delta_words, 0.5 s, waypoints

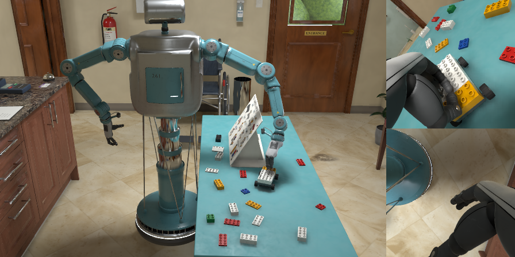R -447 941 2058, 44 55 71, -35 83 -43, 96, tips 15 -12 123, 21 106 124, 4 106 125. L 371 929 1630, 0 100 0, 39 0 92, 0, tips 18 -38 105, 19 -56 107, 6 -43 71. Base. Camera 1707, 0 40 92, 100 0 0

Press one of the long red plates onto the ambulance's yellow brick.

R right 0t500500500i500500500m500500500 L right 31 up 8 near 3 ccw 8 open 7t500509501i499491501m500499503 B500500500
